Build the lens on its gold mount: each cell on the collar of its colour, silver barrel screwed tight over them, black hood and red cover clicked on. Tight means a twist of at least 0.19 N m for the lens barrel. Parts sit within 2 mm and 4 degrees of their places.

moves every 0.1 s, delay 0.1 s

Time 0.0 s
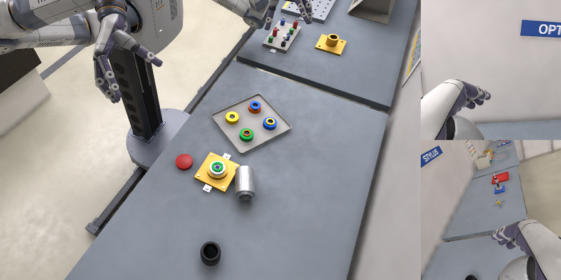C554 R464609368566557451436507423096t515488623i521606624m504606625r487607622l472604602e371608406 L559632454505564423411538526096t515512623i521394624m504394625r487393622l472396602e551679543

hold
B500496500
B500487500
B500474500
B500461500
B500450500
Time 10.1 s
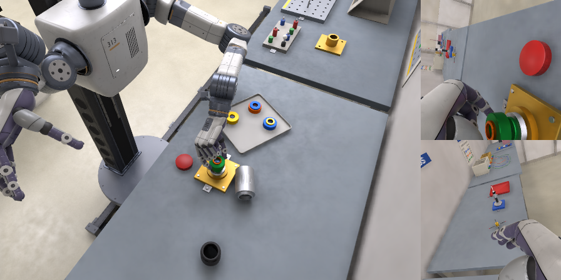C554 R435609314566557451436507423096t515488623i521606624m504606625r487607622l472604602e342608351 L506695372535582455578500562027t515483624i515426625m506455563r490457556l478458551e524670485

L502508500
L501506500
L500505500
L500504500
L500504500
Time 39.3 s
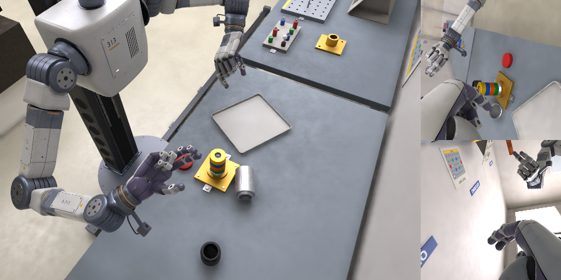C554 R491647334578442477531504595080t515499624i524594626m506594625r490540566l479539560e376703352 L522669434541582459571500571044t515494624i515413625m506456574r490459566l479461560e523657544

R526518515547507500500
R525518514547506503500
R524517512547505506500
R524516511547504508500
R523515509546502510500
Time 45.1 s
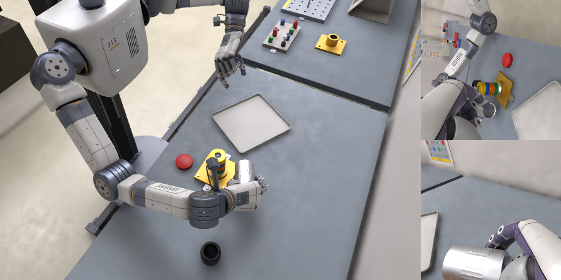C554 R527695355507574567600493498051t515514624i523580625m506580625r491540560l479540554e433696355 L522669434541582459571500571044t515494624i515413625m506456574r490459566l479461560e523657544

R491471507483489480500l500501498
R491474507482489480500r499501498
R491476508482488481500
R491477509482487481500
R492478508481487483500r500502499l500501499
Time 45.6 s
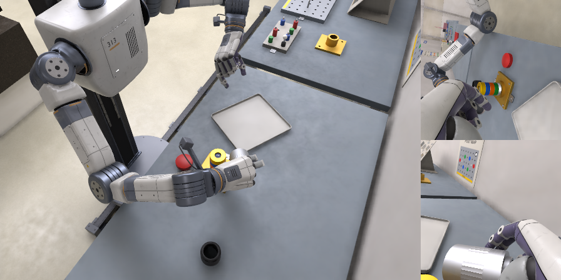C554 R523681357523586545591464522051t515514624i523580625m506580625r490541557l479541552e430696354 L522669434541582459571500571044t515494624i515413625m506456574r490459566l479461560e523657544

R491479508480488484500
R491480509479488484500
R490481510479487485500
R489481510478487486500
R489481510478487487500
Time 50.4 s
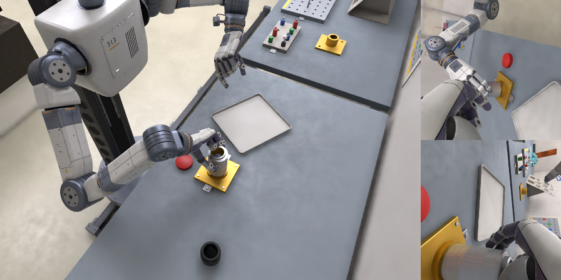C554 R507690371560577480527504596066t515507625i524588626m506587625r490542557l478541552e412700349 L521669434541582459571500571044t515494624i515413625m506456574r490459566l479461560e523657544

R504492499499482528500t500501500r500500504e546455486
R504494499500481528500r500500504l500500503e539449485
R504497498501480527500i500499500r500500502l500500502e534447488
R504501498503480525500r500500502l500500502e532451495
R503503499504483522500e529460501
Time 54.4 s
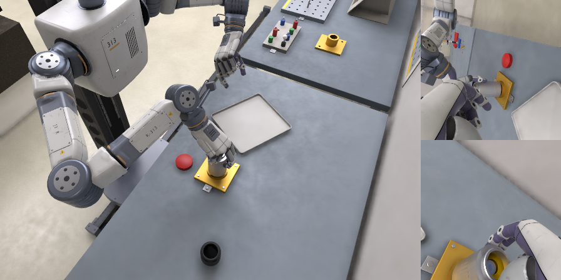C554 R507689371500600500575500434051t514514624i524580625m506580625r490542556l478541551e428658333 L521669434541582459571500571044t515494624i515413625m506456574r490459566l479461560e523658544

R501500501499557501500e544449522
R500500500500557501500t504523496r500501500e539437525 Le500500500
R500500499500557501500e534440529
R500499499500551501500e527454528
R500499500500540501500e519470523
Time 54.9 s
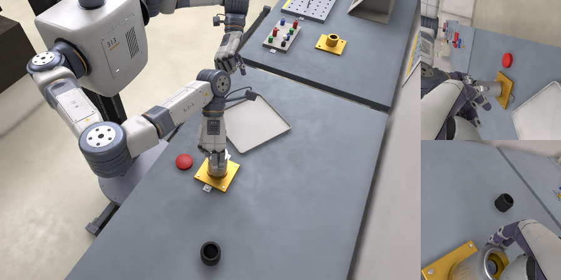C554 R508689371501600500488500401051t514514624i524580626m506580625r490543556l478541551e447636344 L521669434541582459571500571044t515494624i515413625m506456574r490459566l479461560e523657544

R500500499500526501500
hold
hold
hold
Rt503515498i499493499m500493499e500492502
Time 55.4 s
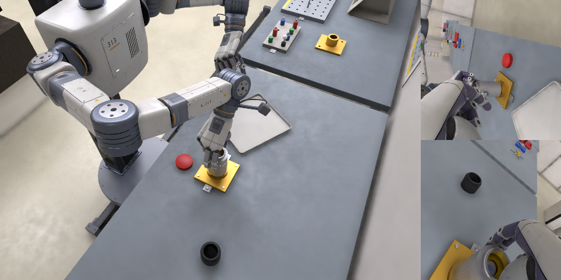C554 R508689371500600499451499413051t514514624i524579626m506580625r490543556l478541551e453629350 L522669434541582459571500571044t515494624i515413625m506456574r490459566l479461560e523658544

Rt501504500i500498500m500498500
Rt500499500i500502500m500502500e500490503
R501500500501497501500t500497500i500504500m500504500e500490503
R501500500501488500500t500495500i500507500m500507500r500500501l500500501e496485501
R500499500500476500500t501492500i500508500m500508500r500498503l500499503
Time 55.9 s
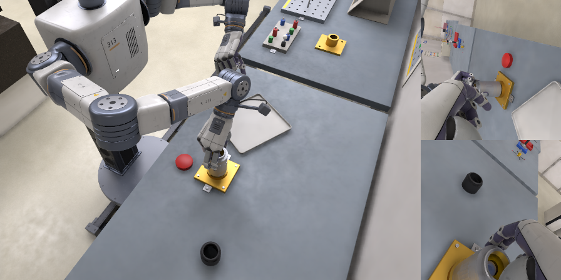C554 R508689371500600500453499412057t514510624i524582626m506583625r490543556l478541551e452625351 L522669434541582459571500571044t515494624i515413625m506456574r490459566l479461560e523658544

R499499500500461500500t501495500i500505500m500505500r500497504l501497504
R499500500500450500500r500497504l501498505e474489481
R499500500500445500500r500499506
R499500500500444501500t500501500l501499503
R500500500500443501500l500500502e457500472
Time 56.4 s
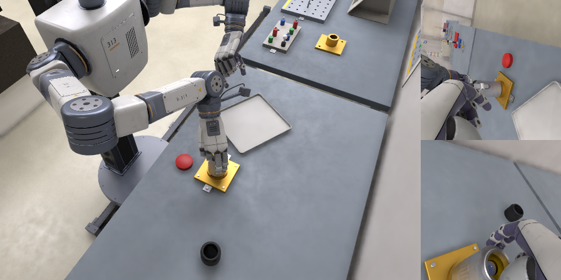C554 R508689371500600499526499403069t515505624i524588626m506589626r490540563l479539557e443619344 L522669434541582459571500571044t515494624i515413625m506456574r490459566l479461560e523658544

R500500500501444500500r500500502l500500502
R500500500501444500500e452507474
R500499500501445500500
R500499500501447499500l500500501
R500500499501452499500e469509488
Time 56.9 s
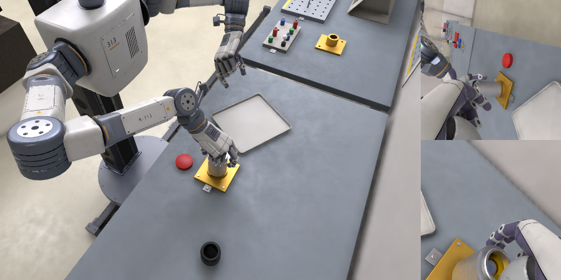C554 R507689371499600499594501466068t515505624i524588626m506589626r490540566l479539559e421621332 L521669434541582459571500571044t515494624i515413625m506456574r490459566l479461560e523657544

R501500499501456499500
R501499499501459500500
R501500499501460500500
R501500499501460500500e501529495
R501500500501458500500e508541496
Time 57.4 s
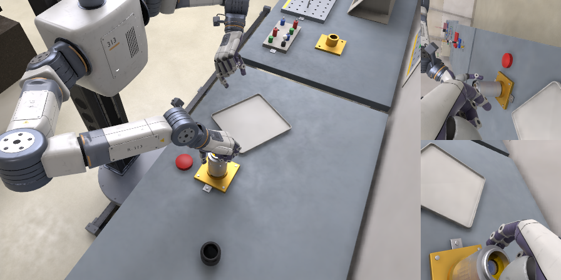C554 R507689371500600499592501538068t515505624i524588626m506589626r490540566l478539560e412626328 L522669434541582459571500571044t515494624i515413625m506456574r490459566l479461560e523657544

R500501499501456500500e517544500
R500500499500451500500
R500500500500446500500
R501500501500443500500
R501501501500444501500
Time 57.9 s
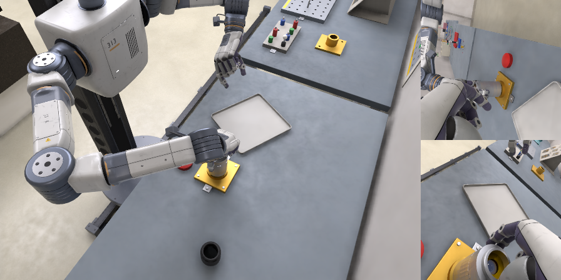C554 R507689371500600499535500594068t515505624i524588626m506589626r490540566l478539560e421642329 L521669434541582459571500571044t515494624i515413625m506456574r490459566l479461560e523658544

R501500500500452501500
R500499500500464501500e532494517
R500500500499480500500
R500500500499492500500
hold
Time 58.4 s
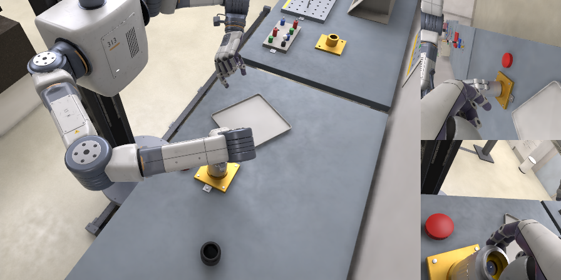C554 R508689371500600500474500597068t515505624i524588626m506589626r490540566l478539560e438643337 L522669434541582459571500571044t515494624i515413625m506456574r490459566l479461560e523657544

hold
Rt500505500i500496500m500495500
hold
R499500500499501500500i500496500m500495500
Rt500504500i500496500m500495500
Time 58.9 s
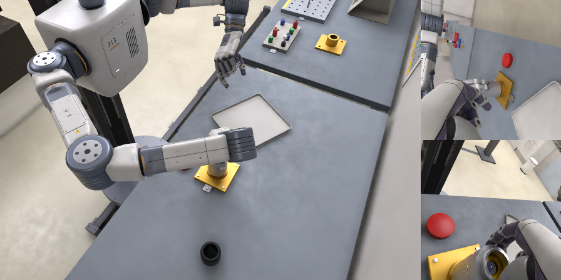C554 R508689371500600500474500597060t515509624i524585626m506584626r490540566l478539560e439643337 L522669434541582459571500571044t515494624i515413625m506456574r490459566l479461560e523657544

R500500499500501500500t500504500i500496500m500495500
Rt500504500i500495500m500495500
Rt500499500i500495500m500499500
R500500500500503500500t500504500i499498500m500497499
R500500500500513500500t500513498i499495499m500493498r500501498l501501498
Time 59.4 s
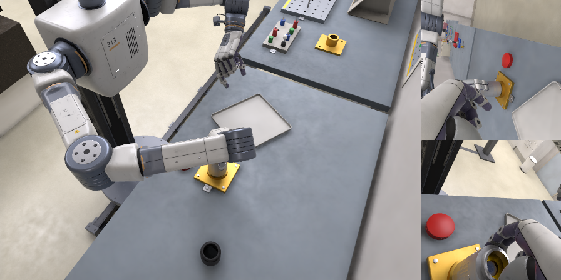C554 R508689371500600500475500597055t515511625i524580626m506581626r490540566l478539560e438643337 L522669434541582459571500571044t515494624i515413625m506456574r490459566l479461560e523657544

R500500499500525500500t501522497i499491499m500490498r500500497e479499487
R500500499500539500500t502522497i499490499m500490498r500500497l501501497
R500500500500549499500t502523496i499488498m499487497r500500497e457494480
R500500500500555499500r500500497l500500498 L500500500
R500500500500557499500r500500497l500500498
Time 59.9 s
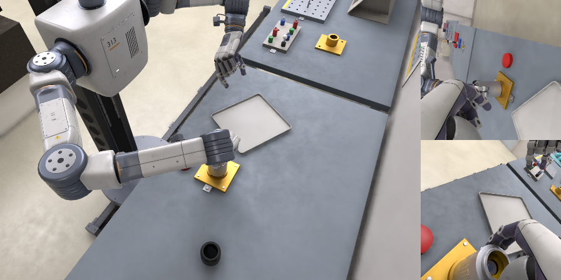C554 R508689371500600499532501595051t515514624i524580625m506580625r490540562l479540556e427643331 L522669434541582459571500571044t515494624i515413625m506456574r490459566l479461560e523657544

R500499500500553499500r500500497l500500498e465481490
R500499500500548499500e475474495
R500499500500544499500i499489499r500501497l500501498
R500499500500542499500
R500499500500542499500e501482503
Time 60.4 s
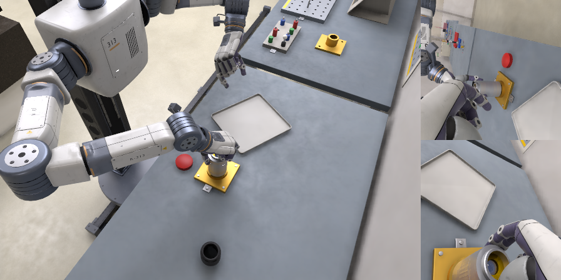C554 R508689371500600499592501539051t515514624i524580625m506580625r491541558l479540553e412634327 L522669434541582459571500571044t515494624i515413625m506456574r490459566l479461560e523658544

R500500500500543500500r499501499l500501498
R500500500500546500500
R500499500500549500500e525489509
R500499500500553499500r500501499
R501500500500556500500e544489519
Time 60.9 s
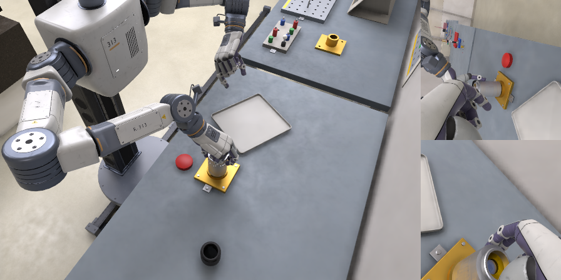C554 R507689371499600500593500463051t515514624i524580625m506580625r490542557l478542551e417627329 L522669434541582459571500571044t515494624i515413625m506456574r490459566l479461560e523657544

R501500500500556500500
R501499500499557500500e549494527
R500499500499557500500
R500500500500557501500e542488533
R500500500500558501500e538474539
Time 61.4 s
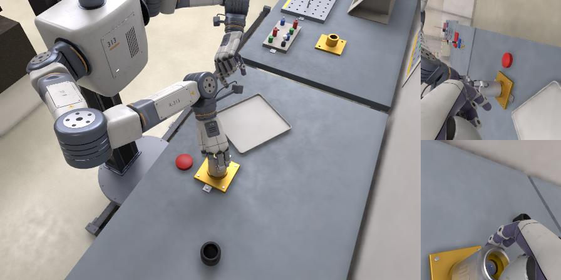C554 R508689371500600500523500403051t515513624i524579625m506579625r490542556l478542551e439624340 L522669434541582459571500571044t515494624i515413625m506456574r490459566l479461560e523657544

R500499500499554501500e531470539
R500499500499545500500e523478532
R500499500500531500500
R500499500500517500500
hold
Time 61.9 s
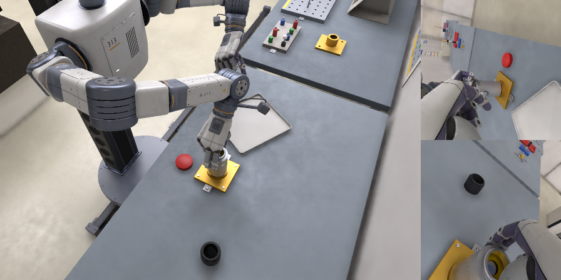C554 R508689371500600499451500413051t515513624i524579625m506579625r490542556l478542551e452615355 L522669434541582459571500571044t515494624i515413625m506456574r490459566l479461560e523657544

hold
Rt502519497i499491499m500490498r500501500
R500499500500499500500t501508499i499496499m500496499
Rt500499500i500501500m500501500r500499500
R500499500500497500500t500497500i500503500m500503500r500499500
R500499500500488500500t500496500i500505500m500505500
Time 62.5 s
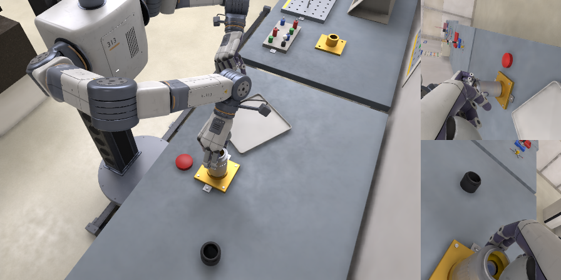C554 R508689371500600499450499413054t515511624i524581625m506580625r490542556l478542551e453615355 L522669434541582459571500571044t515494624i515413625m506456574r490459566l479461560e523657544

R500500500500476500500t500493500i500508500m500508500r500500503l500499503e490491494
R500500500500461500500i500506500r500499504
R499500500500450501500t500497500r500499507l501498506
R499500500500444501500m501501500e467491476
R499500500500443500500r500499504l500500503
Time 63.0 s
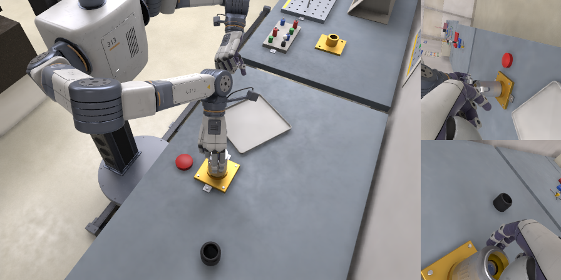C554 R508689371499600499506499400069t515505624i524588625m506589625r490541562l479540556e447612351 L522669434541582459571500571044t515494624i515413625m506456574r490459566l479461560e523657544

R500500500501444500500r500500502l500500502e457498471
R500500500501444500500r500500502l500500502
R500500500501444500500
R499500499501445500500e455512475
R500500499501449499500
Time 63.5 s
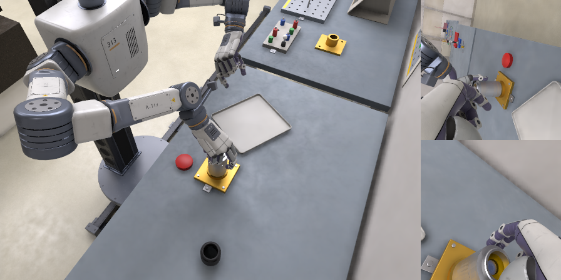C554 R508689371499600499586501448069t515505624i524588625m507589625r490540566l479539559e426612337 L522669434541582459571500571044t515494624i515413625m506456574r490459566l479461560e523658544

R500500500501454499500
R500500500501459500500
R501500499501461500500
R502500499501463499500e492520492
R501500499501463499500e497535490
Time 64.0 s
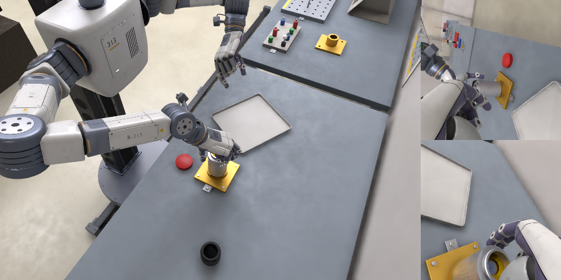C554 R507689371499600499598501521069t515505624i524588625m507589625r490540566l479539559e413618330 L522669434541582459571500571044t515494624i515413625m506456574r490459566l479461560e523658544

R500500499501460500500e502548490
R500500499500457501500e509549494
R500501499500453500500
R501501500500448500500
R501500500500444500500
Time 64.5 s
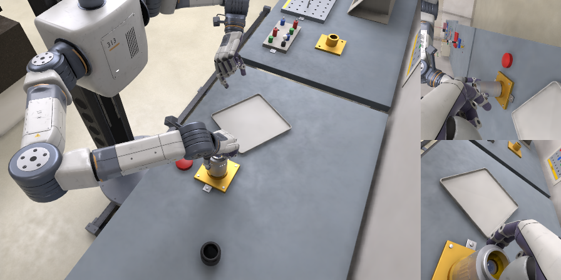C554 R507689371500600499560501580069t515505624i524588625m507589625r490540566l479539559e416637327 L522669434541582459571500571044t515494624i515413625m506456574r490459566l479461560e523658544

R501500501500443500500e547507519
R500500500500450501500
R500500500500459501500
R500500500500474501500
R500500500499487500500
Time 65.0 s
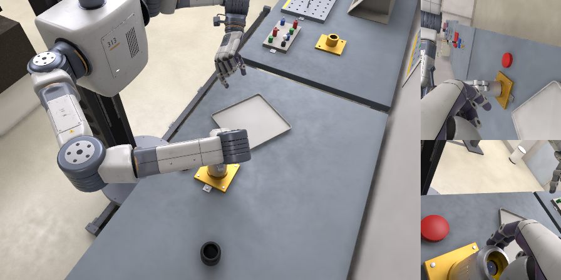C554 R508689371500600501481499598069t515505624i524588625m507589625r490540566l479539559e435642335 L522669434541582459571500571044t515494624i515413625m506456574r490459566l479461560e523657544

hold
hold
hold
Rt500506500i500495500m500495500
hold
R500500500500501500500i500495500m500495500
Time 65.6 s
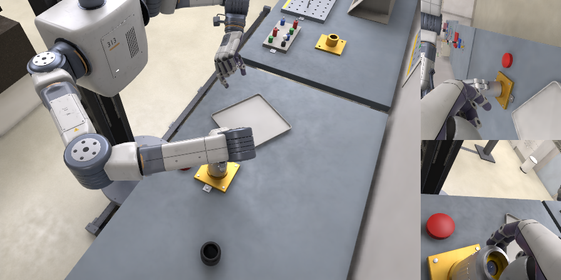C554 R508689371500600500475500597067t515506624i524587625m507588625r490540566l479539559e438642337 L522669434541582459571500571044t515494624i515413625m506456574r490459566l479461560e523658544

Rt500505500i500495500m500495500
R500500500500501500500t500504500i500495500m500495500
Rt500504500i500495500m500495500
R500500500500501500500i500499500m500498500
R500500499500503500500t501512499i499495500m500495499r500500498l500500499
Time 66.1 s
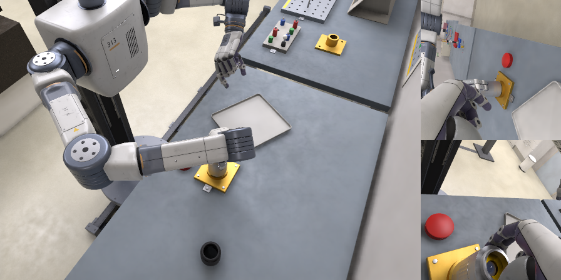C554 R508689371500600500476500597054t515512624i524580625m507580626r490540566l479539559e438642337 L522669434541582459571500571044t515494624i515413625m506456574r490459566l479461560e523658544

R500501499500512500500t501520497i499491499m499492498r500500497l501500497
R500501500500524500500t502522497i499489499m499490498e481497489
R500500500500539500500t502523496i499488498m499488497r500500497l501501497
R500500500500550500500m500488497r500500497
R500500500500556499500l500500498e453491481
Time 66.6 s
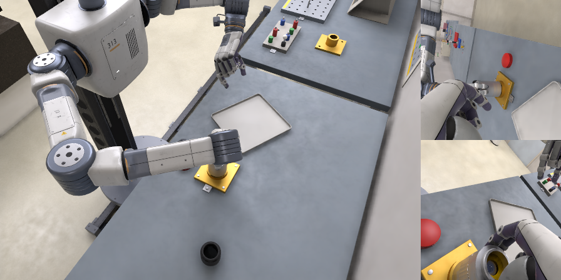C554 R508689371499600499515501599051t515514624i524579625m506580625r490540562l479540556e431641333 L522669434541582459571500571044t515494624i515413625m506456574r490459566l479461560e523658544

R500500500500556499500r500500497l500500498
R500500500500552499500e466478491
R500500500500546499500r500501497l500501498
R500500500500543499500e485476499
R500500500500541499500
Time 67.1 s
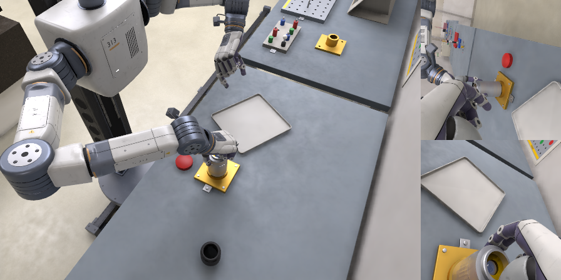C554 R508689371499600499585501552051t514514624i524579625m506579625r490541558l479541553e413634327 L522669434541582459571500571044t515494624i515413625m506456574r490459566l479461560e523658544

R500500500500541500500r499501499l500501499e501490502
R500500500500542500500
R500500500500545500500
R500500500500548500500t503523496r500501499l500500499
R500500500500552500500
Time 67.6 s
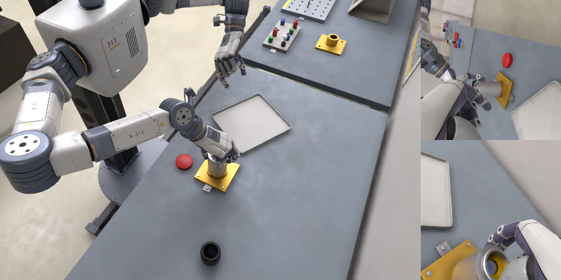C554 R507689371499600500598501482051t514514624i524579625m506580625r490542557l478542551e414628328 L522669434541582459571500571044t515494624i515413625m506456574r490459566l479461560e523658544

R500500500500555500500
R500500500499557500500e549494523
R501500500499557500500
R501500500499557500500e548497529
R500500500499558501500e544485534
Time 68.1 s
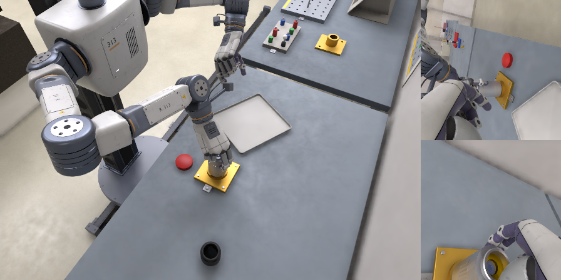C554 R508689371501600500544500410051t515514624i524579625m506579625r490543556l478542551e434626336 L522669434541582459571500571044t515494624i515413625m506456574r490459566l479461560e523657544

R500500500499558501500e540469541
R500500500499555501500e532468540
R500499500500546501500e524477533
R500499500500535501500
R500499500500520501500e509496512
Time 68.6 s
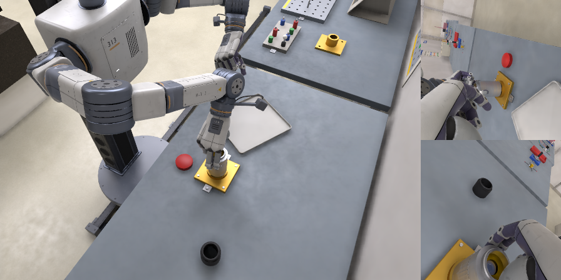C554 R508689371500600500459500409051t514514624i524579625m506580625r490543556l478542551e451615353 L522669434541582459571500571044t515494624i515413625m506456574r490459566l479461560e523658544

hold
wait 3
R500500500t502516498i499492499m500492498
Rt501505500i500498500m500498500
R500500500500499500500t500499500i500501500m500501500
R500500500500497500500t500497500i500503500m500503500
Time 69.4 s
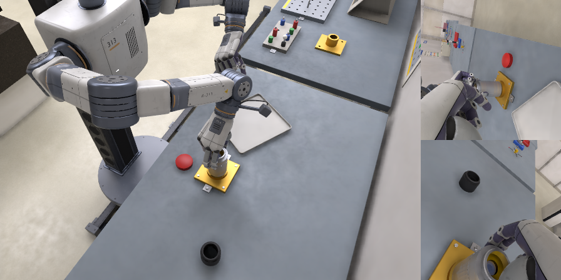C554 R508689371500600500449500414052t514513624i524580625m506580625r490543556l478542551e453614356 L522669434541582459571500571044t515494624i515413625m506456574r490459566l479461560e523658544

R500500500500488500500t500495500i500505500m500505500
R500500500500476500500t500492500i500508500m500509500r500498503l500499501
R500500500500461500500t501494500i499506500m500506500r500498506l501498505
R500499500500451500500t501497500r500499505l500498504e474489481
R499499500500445500500r500500503l501498504
